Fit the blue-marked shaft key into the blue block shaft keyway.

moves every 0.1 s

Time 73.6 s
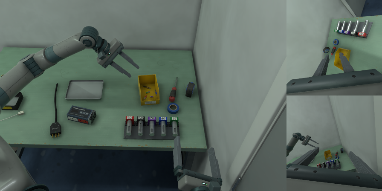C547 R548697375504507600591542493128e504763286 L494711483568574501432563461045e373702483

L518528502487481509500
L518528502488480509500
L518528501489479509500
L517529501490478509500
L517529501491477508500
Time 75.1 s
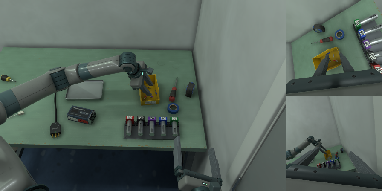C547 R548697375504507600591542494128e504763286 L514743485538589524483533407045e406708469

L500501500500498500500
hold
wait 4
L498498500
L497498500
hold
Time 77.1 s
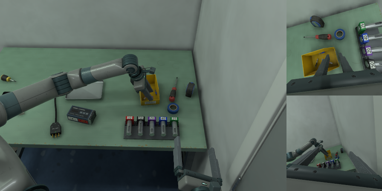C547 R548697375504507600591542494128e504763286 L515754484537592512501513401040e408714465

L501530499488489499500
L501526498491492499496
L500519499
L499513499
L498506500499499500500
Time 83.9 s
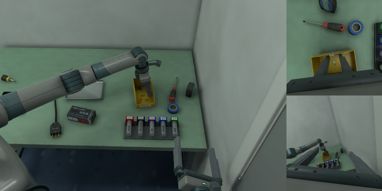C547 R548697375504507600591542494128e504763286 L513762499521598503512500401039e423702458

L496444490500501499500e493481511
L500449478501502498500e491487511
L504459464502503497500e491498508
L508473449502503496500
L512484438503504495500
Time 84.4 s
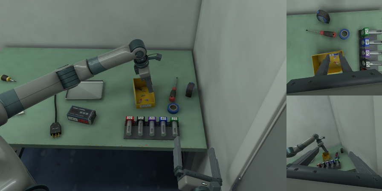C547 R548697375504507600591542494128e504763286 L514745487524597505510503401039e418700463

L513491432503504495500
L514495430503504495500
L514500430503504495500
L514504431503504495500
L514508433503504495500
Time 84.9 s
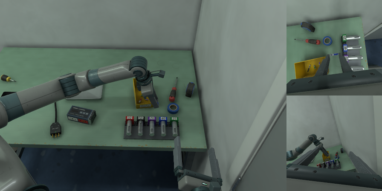C547 R548697375504507600591542494128e504763286 L521744460532594509505508400039e419709459

L514511435504504495500
L513511439504504495500
L512511444503504496500
L509508455502503497500
L506506468501502498500
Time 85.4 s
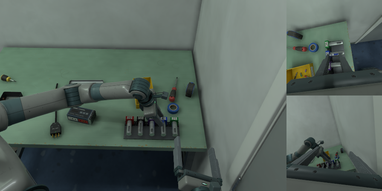C547 R548697375504507600591542494128e504763286 L526749437537592512500512401039e424717451

L503503482501501498500
hold
L499499497
hold
hold
L498500500501500502500
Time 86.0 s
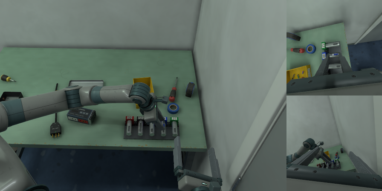C547 R548697375504507600591542494128e504763286 L527749434538592512500513401039e425718449

L498503501502500505500
L498506501504500509500
L498509501506500512500
L499511501506499512500
L498512501505499511500
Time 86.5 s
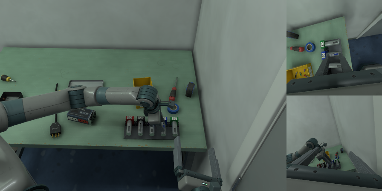C547 R548697375504507600591542493128e504763286 L527753434526595517498519402039e430714446

L498509501
L498506501502500504500
L498505500501500501500
L498505499
L498504499
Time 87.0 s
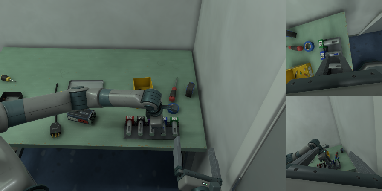C547 R548697375504507600591542494128e504763286 L526756435521596520497521402039e433713443

hold
L499500499
L500500499
hold
L499500498
L499500498496500500500
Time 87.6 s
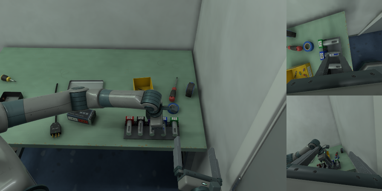C547 R548697375504507600591542494128e504763286 L526757434521596520497521402039e433714443

R499499500 L499501498493500500500
L498502499490499500500
L498502499489498500500
L498502499490498500500
L498501499492499500500
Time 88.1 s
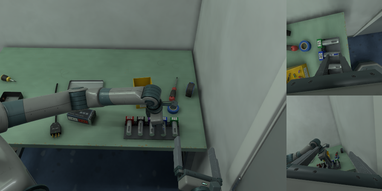C547 R548697375504507600591542494128e504763286 L526757434521597509499509400039e432715443

L499501499494501500500
L499501499495502500500
L499501499496503500500
L499501499497503500500
L499501499497501500500
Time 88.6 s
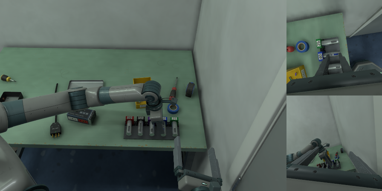C547 R548697375504507600591542494128e504763286 L526758434521598502497502400039e431715444

L499501499497500500500
L499502500
L499503500
hold
hold
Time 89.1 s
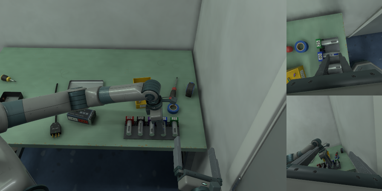C547 R548697375504507600591542494128e504763286 L526758434521598499497500400039e431716444

hold
L499501500500500500512
L498500500e501498501
L498500500e501497502
L498499500
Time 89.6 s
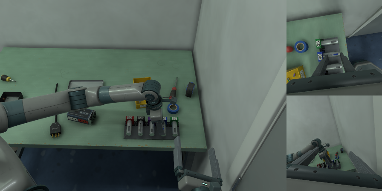C547 R548697375504507600591542494128e504763286 L526758434521598499497500400051e431715444

hold
L498497500
L498495500
L498491500
L497483500501499499500
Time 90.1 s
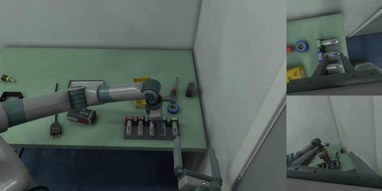C547 R548697375504507600591542494128e505763286 L526757434521598499497500400051e431715445

L495475499502499497525
L490464499505499493500
L487456498506500491500
L484453497507500489500
L484456496507499489500
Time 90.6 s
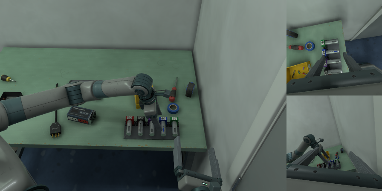C547 R548697375504507600591542494128e505763286 L522742433531595507498507400076e427713450

L486465497506499491500
L489475498505499493500
L494485499
hold
hold
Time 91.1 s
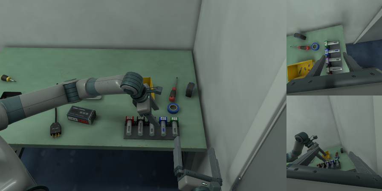C547 R548697375504507600591542494128e505763286 L520734433539591512500513401076e424712453

hold
hold
hold
hold
hold
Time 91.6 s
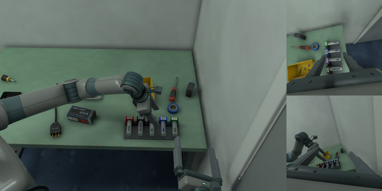C547 R548697375504507600591542494128e505763286 L519734433538592512500513401076e424712453

hold
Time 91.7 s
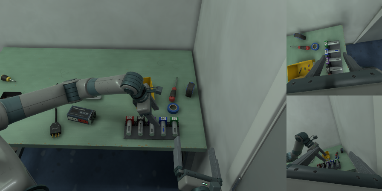C547 R548697375504507600591542494128e505763286 L519734433538592512500513401076e424712453

hold
L498499500
done
